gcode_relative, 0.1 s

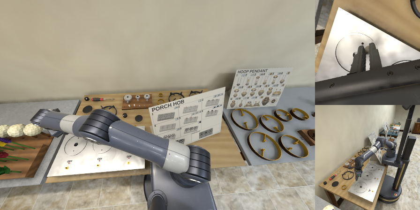R 316 654 149, 15 13 -98, 69 -73 1, 10. Base. Camera 13 150 778, 59 -5 -81, -9 -100 0

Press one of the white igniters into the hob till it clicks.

G91 G1 X-2.6 Y1.9 Z-9.2 A0.0 B0.0 C0.0 S0.2
